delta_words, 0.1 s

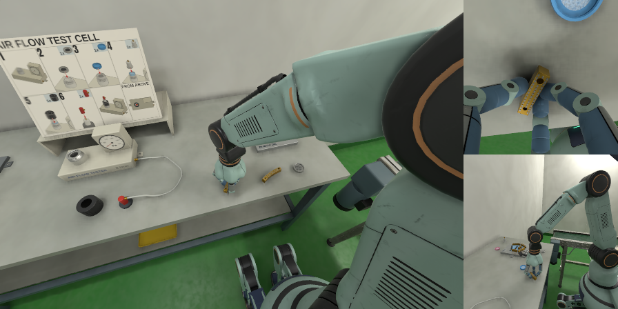R -4 528 280, 1 100 -1, 91 -1 -41, 10, tips 0 -24 146, 7 3 147, -7 4 148. Base. Head -14 52. Camera 1364, 0 79 62, 100 0 0

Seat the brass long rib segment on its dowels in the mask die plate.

R right 0 close 9t500511496i485492491m513493491 B500500500 E499499
